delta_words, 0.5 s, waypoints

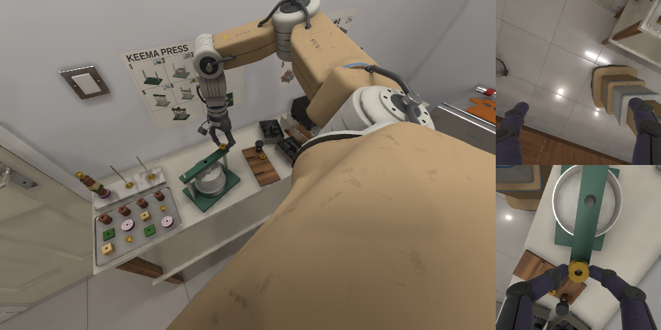R -92 473 464, 1 100 0, -81 1 59, 21, tips 0 -19 146, 0 19 146. L -507 315 -239, 0 100 0, 56 0 83, 126, tips 0 75 146, 0 -74 147. Base. Head -56 52. Camera 659, 0 79 62, 100 0 0

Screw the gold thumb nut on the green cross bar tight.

R away 1 cw 30 open 5t500496500i500503500 L right 0 tipaway 0
